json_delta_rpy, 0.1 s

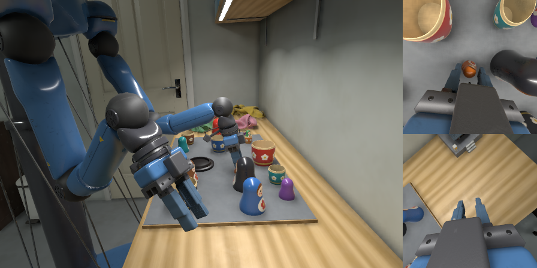R 460 -436 175, 51 -29 -81, -50 -87 0, 28. L 597 27 52, 25 -4 -97, -17 -99 0, 41. Base. Camera 498 -786 449, -4 95 -32, 100 3 -6

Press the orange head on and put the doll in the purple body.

{"left": {"position": {"x": 0.1, "y": -0.1, "z": -0.7}, "grip": 0.01}}
